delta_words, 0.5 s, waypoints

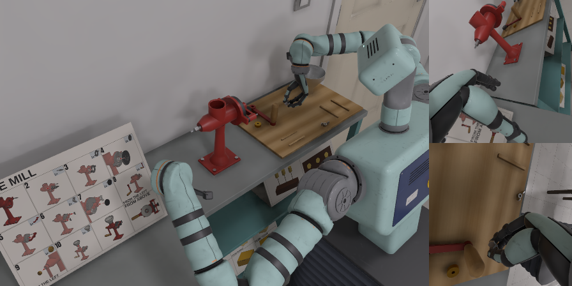R 271 853 1179, -62 75 -24, 79 58 -22, 5, tips 13 28 104, 21 44 105, 5 48 105. L -73 796 678, 0 100 0, -1 0 -100, 81, tips 13 10 103, 18 -89 104, 3 -89 105. Base. Camera 1779, 0 67 75, 100 0 0

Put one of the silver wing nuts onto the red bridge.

R left 124 up 61 near 36 tipnear 6 ccw 14 tipleft 29 close 5t501511496i499496498m500494497 L right 0 B500500500
